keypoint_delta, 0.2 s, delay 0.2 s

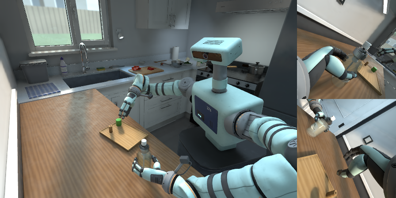R -108 386 644, -34 89 -30, -25 -39 -88, 41, tips 13 13 104, 20 66 106, 5 66 105. L -7 447 431, -28 17 94, 96 0 28, 48, tips 13 -9 105, 18 -69 105, 4 -70 105. Base. Camera 525, 1 42 91, 100 -2 0

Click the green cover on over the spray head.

R435534556564509552539537539t500496500i500503500m500504500 L500501500485500496514500505t502465491i499523495m500513498 B500500500
